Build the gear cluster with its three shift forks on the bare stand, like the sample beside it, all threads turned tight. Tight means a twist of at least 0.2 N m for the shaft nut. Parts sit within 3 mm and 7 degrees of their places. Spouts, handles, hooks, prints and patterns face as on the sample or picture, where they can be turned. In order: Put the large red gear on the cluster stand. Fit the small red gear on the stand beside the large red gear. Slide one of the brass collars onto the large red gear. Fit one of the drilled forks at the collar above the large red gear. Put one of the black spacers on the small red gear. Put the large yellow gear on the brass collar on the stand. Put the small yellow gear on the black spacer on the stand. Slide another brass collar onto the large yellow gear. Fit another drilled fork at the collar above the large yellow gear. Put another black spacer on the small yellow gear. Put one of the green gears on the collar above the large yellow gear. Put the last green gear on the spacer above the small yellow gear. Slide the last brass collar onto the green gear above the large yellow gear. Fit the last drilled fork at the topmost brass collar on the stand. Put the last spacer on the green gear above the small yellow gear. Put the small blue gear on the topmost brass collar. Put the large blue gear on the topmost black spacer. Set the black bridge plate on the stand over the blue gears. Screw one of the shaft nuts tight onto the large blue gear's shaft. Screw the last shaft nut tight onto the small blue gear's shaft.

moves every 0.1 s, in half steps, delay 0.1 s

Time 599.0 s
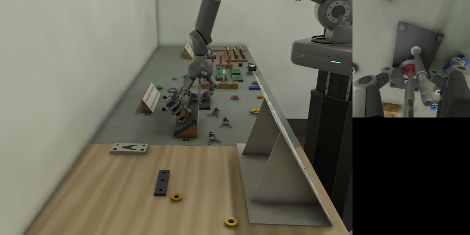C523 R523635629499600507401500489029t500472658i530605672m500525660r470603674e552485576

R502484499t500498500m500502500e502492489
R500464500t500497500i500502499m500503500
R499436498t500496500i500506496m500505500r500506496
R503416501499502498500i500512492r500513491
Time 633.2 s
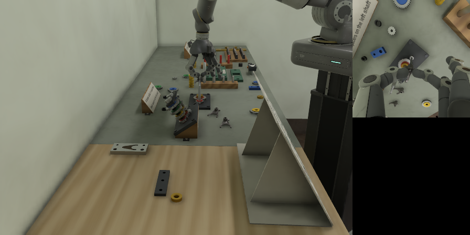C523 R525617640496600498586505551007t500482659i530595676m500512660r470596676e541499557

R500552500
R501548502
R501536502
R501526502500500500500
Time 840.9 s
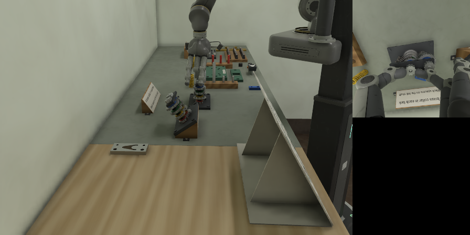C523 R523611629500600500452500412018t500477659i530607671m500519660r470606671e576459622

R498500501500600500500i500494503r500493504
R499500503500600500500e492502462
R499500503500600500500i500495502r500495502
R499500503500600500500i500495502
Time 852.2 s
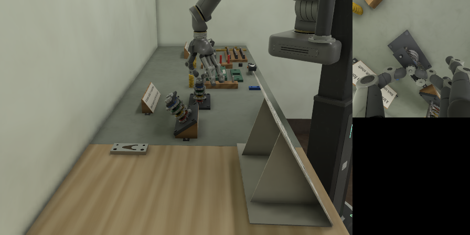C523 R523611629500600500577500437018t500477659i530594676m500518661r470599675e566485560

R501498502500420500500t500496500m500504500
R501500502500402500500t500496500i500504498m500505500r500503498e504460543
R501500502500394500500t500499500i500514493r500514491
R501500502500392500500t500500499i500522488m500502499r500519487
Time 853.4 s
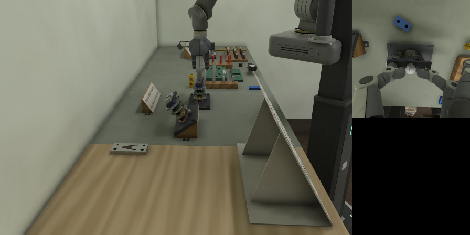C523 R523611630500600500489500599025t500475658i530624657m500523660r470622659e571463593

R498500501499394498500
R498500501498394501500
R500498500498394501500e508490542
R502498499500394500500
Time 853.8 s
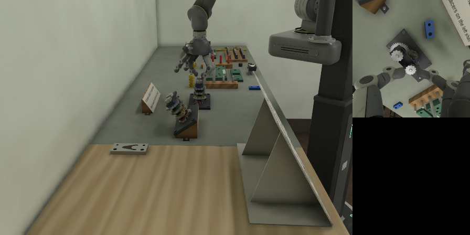C523 R523611630500600500420500560025t500475658i530624657m500523660r470623659e573460603

R499500498500394500500
R500500500500394500500
R500500500500394500500
R502500499500394500500
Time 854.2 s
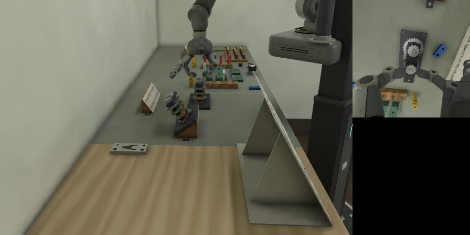C523 R523611630500600500402500481025t500475658i530624657m500523660r470623659e575459612

R499500498500394500500
R500500500500394500500
R502500499500394500500e507500534
R502500499500394500500
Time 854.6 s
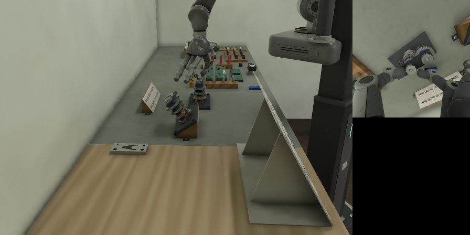C523 R523611629500600500447500415025t500475658i530624657m500523660r470623659e576459621

R502500499500394500500
R501500502500394500500
R501500502500394500500
R502500499500396500500e506504532
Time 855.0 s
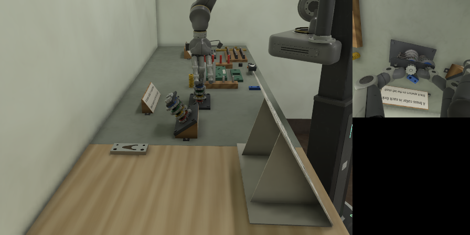C523 R523611629500600500527500404025t500475658i530624657m500523660r470623659e578459629

R502500499499412498500
R502500499500432500500
R500502500500450500500
R502502499500466500500
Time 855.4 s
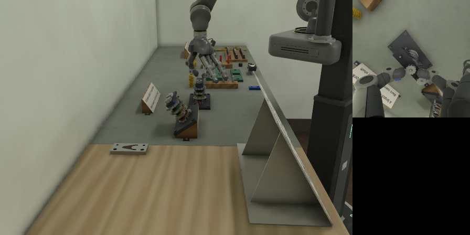C523 R523611629500600500574500433025t500475658i530624657m500523660r470623659e579460634

R502502499500482500500
hold
hold
hold
R500502500500504500500t500505500m500495500r500502498
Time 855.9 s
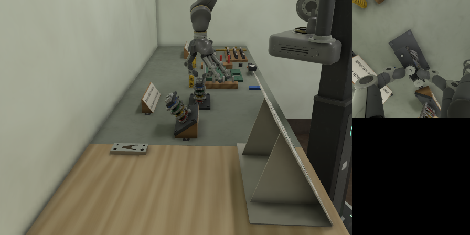C523 R523611629500600500579500439025t500475658i530624657m500523660r470623659e579461635

R500502500500508500500
R500502500500508500500t500499500m500495500
R502500499500512500500t500499499m500495500
R502500499500530500500m500495500
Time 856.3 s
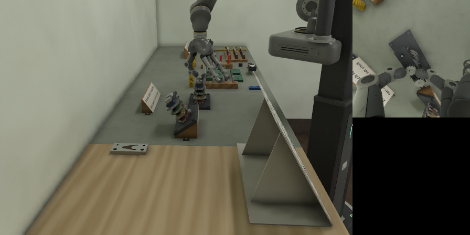C523 R523612629500600500576500435019t500476658i530624657m500519660r470622660e579461635

R499500498500554500500m500499500
R497500499500578500500t500507497i500497503m500491495r500501499
R497500499500594500500t500513494i500494505m500482489r500498502
R498500501500600500500t500518491i500493506m500475484r500494505e491496461
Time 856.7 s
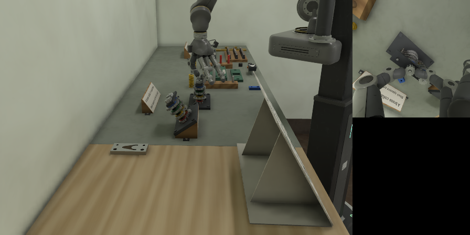C523 R523612629500600500537500407019t500475658i530623658m500518660r470621660e577460629

R498500501500600500500t500517491i500492506r500492506
R498500501500600500500t500518490i500492506m500473483r500491507
R499500503500602500500i500492506r500493505
R499500503500602500500i500492505r500493505
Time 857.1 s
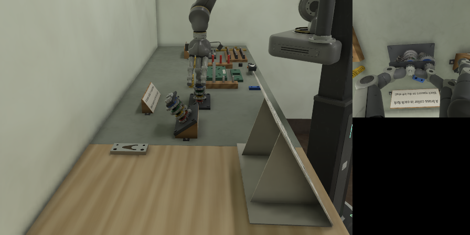C523 R523612629500600500461500408018t500476658i530614665m500518661r470613667e576459621

R499502503500600500500t500517490i500492505r500496502
R499502503500600500500i500492505r500497502e491502461
R500502504500600500500i500492505r500498501
R501502504500602500500i500492504r500496502
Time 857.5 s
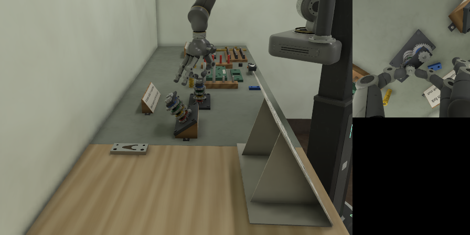C523 R522612629500600500408500462018t500477659i530605671m500518661r470607670e574460613

R501502504500602500500i500493503r500497502
R501502504500600500500i500495502r500496502
R501502504500600500500i500496502r500496502
R503502503500600500500r500498501e491508454
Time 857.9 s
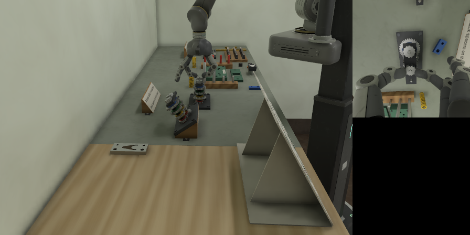C523 R522612629500600499408500538018t500476659i530597675m500518661r470603673e572461605

R503502503502600499500r500498501
R505502502502600499500
R505502502500600500500
R505502502500602500500
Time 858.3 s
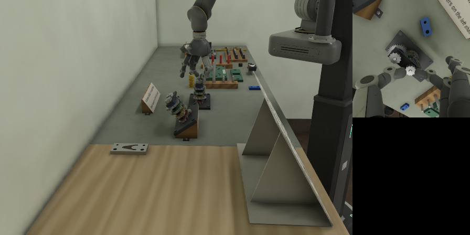C523 R523612630500600500461500592018t500477659i530594676m500518661r470600674e570463595

R505502502500602500500m500473482r500498501
R504502500502600499500
R504502500501600497500
R504502500499600498500e491528445
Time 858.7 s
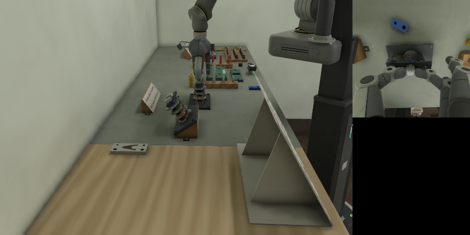C523 R523612630500600500537500593018t500476659i530594676m500518661r470599675e569467585

R504502499500600500500
R503502497502600499500
R503502497501600497500
R503502497499600498500
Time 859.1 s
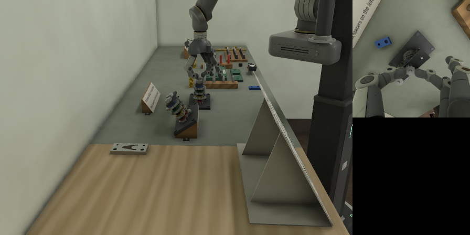C523 R523612630500600500592500540018t500476659i530594676m500518661r470599675e567474574

R503502497500600500500
R501502497500602500500
R501502497499598498500
R501502497499584498500
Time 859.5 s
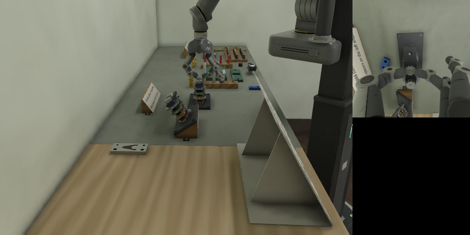C523 R523612629499600500593501464018t500476659i530594676m500518661r470599675e566483563

R499502498499564498500
R499502498502536499500
hold
hold
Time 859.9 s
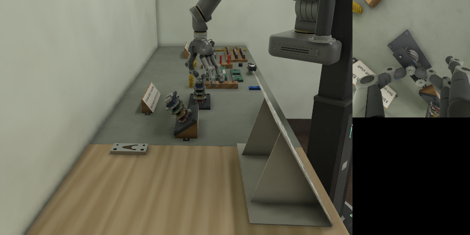C523 R523612629500600501571501430018t500476659i530594676m500518661r470599675e566487559

hold
R500498500t500509496m500485492
R500496500497494499500t500499500m500499500
R499494503497474499500t500498500m500501500
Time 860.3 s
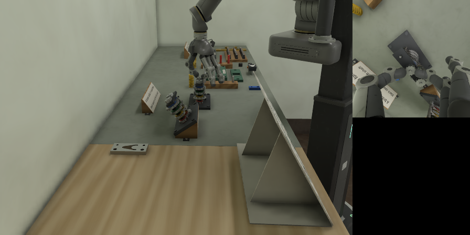C523 R523612629500600500573500431018t500476659i530594676m500518661r470599675e566487559

R499496503500446500500t500497500m500503500e503478518
R501498502501420502500t500496500m500504500
R502500499500402500500t500497500
R501500504500394500500t500499499i500515492m500503499r500513492
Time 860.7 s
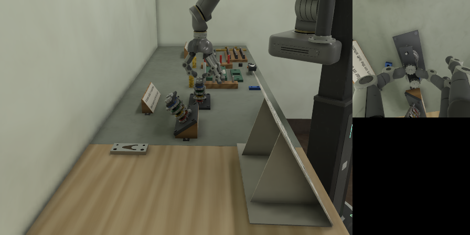C523 R523611629500600500598500481025t500473659i530594676m500521661r470599675e567479566

R501500502500392500500t500501499i500520489r500519488
R500498500500392500500i500523485r500520486
R500498500500392500500i500516489r500514490
R501500502500394500500t500501500i500511491r500508493
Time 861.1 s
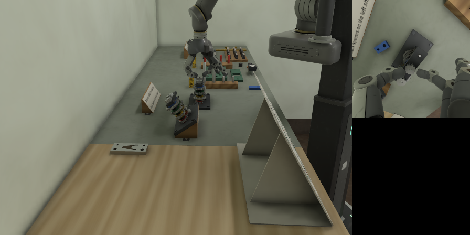C523 R523611630500600500580500560026t500474658i530618663m500523660r470619662e568471578

R499500503500394500500i500506495r500505496
R498498501500394500500i500502498r500503497
R500498500500394500500i500505496e507478546
R500500500498394501500
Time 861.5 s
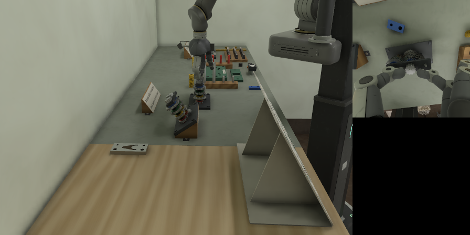C523 R523611630500600500510500599025t500474658i530621660m500523660r470622659e570465590

R500500500498394501500i500504497
R500500500500394500500r500503497
R500498500500394500500r500503497
R500500500500394500500r500503497
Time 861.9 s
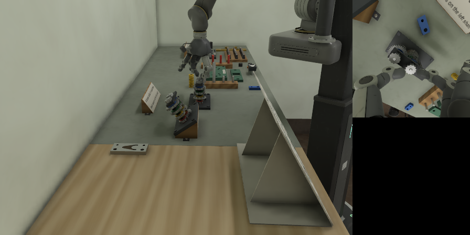C523 R523611630500600500434500575025t500474658i530624657m500523660r470619662e572461601

R498500501500392500500r500503497e506492538
R500500500500394500500r500503497
R499500498500394500500r500503497
R502500499500394500500
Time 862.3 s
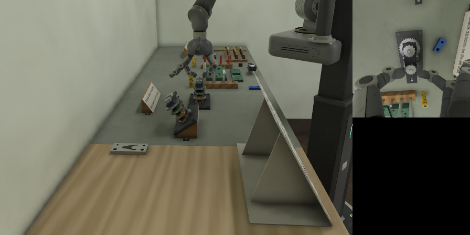C523 R523611629500600500400500501025t500474658i530624658m500523660r470617664e574459610

R502498499500394500500
R500500500500394500500
R500500500499394498500r500506495e505500535
R500500500499394498500
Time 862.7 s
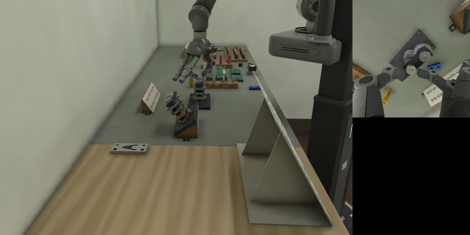C523 R523611629500600500431500427025t500474658i530624658m500523660r470616664e575459618

R501500497500394500500
R502500499500394500500r500505496
R503500501500394500500r500505496
R503500501498394501500r500505496
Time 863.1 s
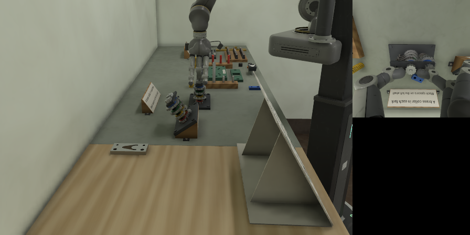C523 R523611629500600500507500400025t500474658i530624658m500523660r470621661e577459627

R502500499498398501500r500504496e507504534
R500500500500414500500
R500500500500432500500
R500502500500450500500
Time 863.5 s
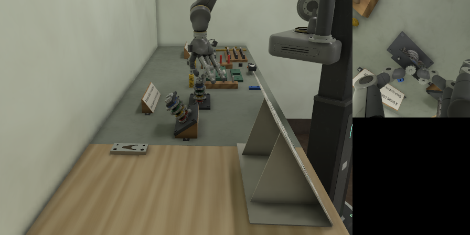C523 R523611629500600500568500426025t500474658i530624658m500523660r470624657e579460634

R502504499500464500500
R502504499500482500500
hold
R500500500500500500500
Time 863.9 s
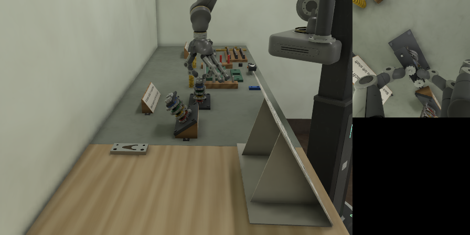C523 R523612629500600500579500439025t500474658i530624658m500523660r470624657e578461635

hold
Rt500504500m500496500
R500500500500504500500t500505500m500495500
R500502500500508500500m500495500
R502502499500508500500t500499500m500495500
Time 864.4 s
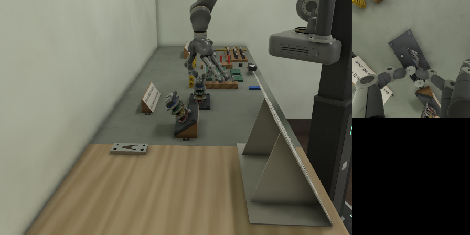C523 R523612629500600500578500437019t500477658i530624658m500519660r470624657e578461635

R502500499500512500500t500500499m500499499
R502500499500530500500t500506497i500499501m500490495r500497503
R500500500500554500500t500513493i500495504m500482489r500493506
R500500500500580500500t500517491i500491507m500476485r500493506
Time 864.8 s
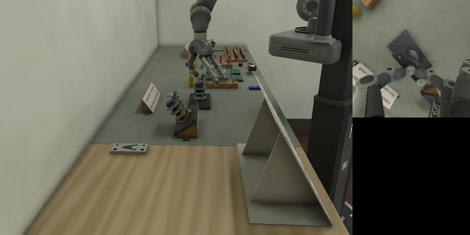C523 R523612629500600500560500420019t500476658i530622659m500518660r470622659e578460633

R497500499500598500500i500492507r500492506
R498500501500606500500t500518490i500492506m500474484r500492506
R498500501500608500500i500492506r500492506e492498458
R498502501500608500500i500492505r500492505
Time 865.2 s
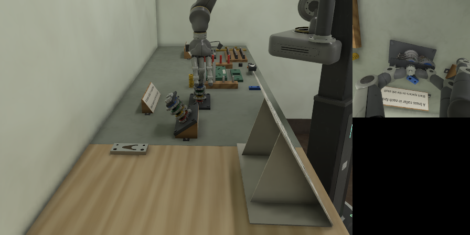C523 R523612629500600500485500401018t500477658i530612667m500519660r470613667e576459625

R498502501500606500500i500492505r500492505
R498502501500606500500i500494504r500492505
R499502503500608500500i500494504r500492505
R499502503500606500500i500496502r500492504e490502459
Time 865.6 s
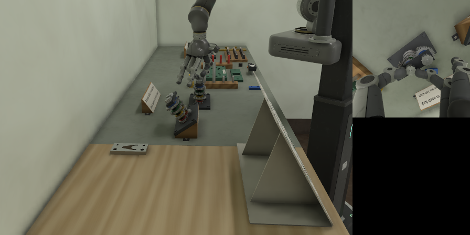C523 R523612629500600500417500444018t500477658i530604673m500519660r470603673e574460616

R499502503500606500500i500499500r500495502
R500502504500608500500
R500502504500608500500i500498501r500496501
R501502504500606500500i500496502
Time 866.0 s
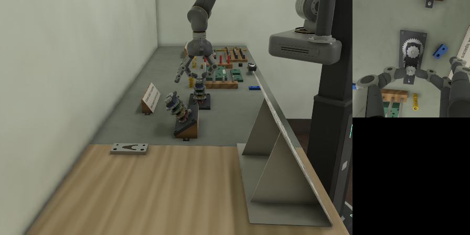C523 R522612629500600500403500524018t500477658i530602673m500519660r470597675e572461608

R501502504500606500500
R503502503500606500500e491512450
R503502503502606499500i500497501
R503502503502608499500
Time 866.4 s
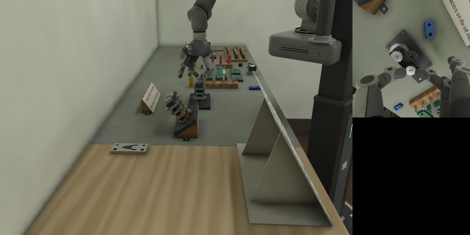C523 R523612630500600500451500587018t500477659i530598675m500519660r470594676e571463597

R503502503500608500500
R505502502500606500500i500498501
R505502502502604499500
R504502500501590497500
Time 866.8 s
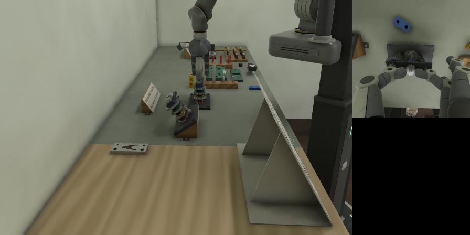C523 R523612630499600500531500595018t500477659i530595676m500518660r470594676e569467587

R504502500499576498500
R504502500500570500500
R504502500502568499500
R504502499502568499500e494526457
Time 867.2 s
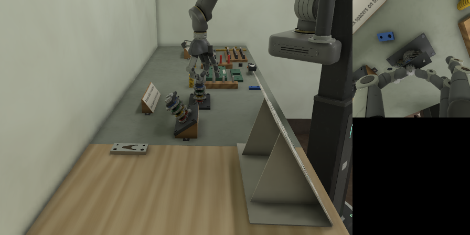C523 R523612630499600500577501564018t500477659i530595676m500518660r470594676e568470579

R502502499499568498500
R502502499499570498500
R503502501500570500500
R503502497500570500500
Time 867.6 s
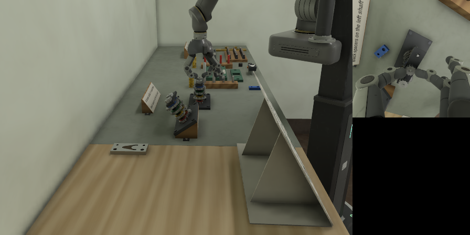C523 R523612630500600500599501517018t500477659i530595677m500518661r470594676e567476571

R503502497500566500500
R502502499499548498500
R500502500499528498500
hold
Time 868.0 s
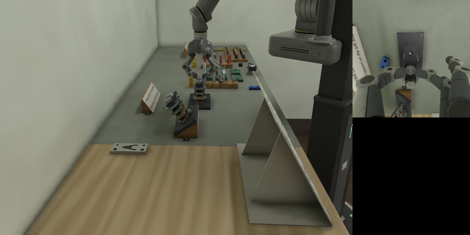C523 R523612629500600499598500480019t500476659i530595677m500519661r470594676e566480566

R503502501500504500500
hold
hold
R501502502500520500500
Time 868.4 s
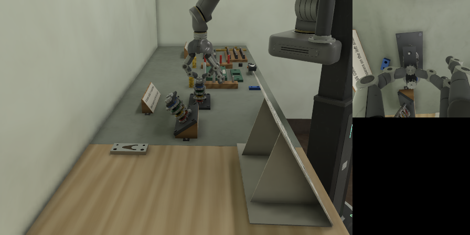C523 R523612629500600499598500479019t500476659i530595677m500519661r470594676e566480566

R501502502500540500500
R502502499502536499500
R499502498499524498500e497518482
R500502500499512498500
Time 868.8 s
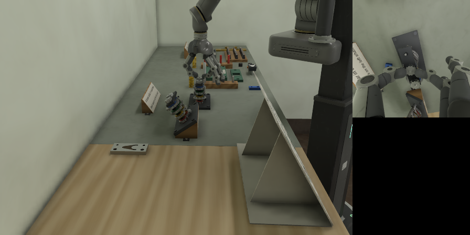C523 R523612629500600500590500456018t500477659i530595677m500518661r470594676e566484563

R500502500500504500500
hold
hold
R500500500t500509495m500486493
R502496499t500500501m500499500
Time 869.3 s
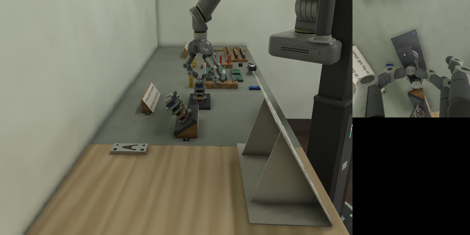C523 R523612629500600500589500455018t500477659i530595677m500518661r470594676e566484562

R502484499t500498500m500501500
R501466502t500497500m500503500
R505442507t500495499i500505497m500507500r500506498
R512428515500502500500t500490500i500517491m500512500r500518491
